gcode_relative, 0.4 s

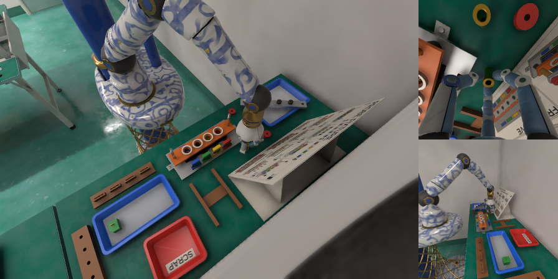R 502 235 40, -1 0 -100, 100 0 -1, 20, tips 0 -18 146, 15 9 146, -15 9 146. Base. Camera 746 -61 678, -46 26 -85, 56 82 -5

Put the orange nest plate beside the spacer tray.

G91 G1 X-5.3 Y-6.9 Z32.2 A0.0 B0.0 C0.0 S61.7
M100 (thumb) 0.0 -22.1 0.6
M100 (index) 19.0 10.9 0.5
M100 (middle) -20.0 11.7 0.4
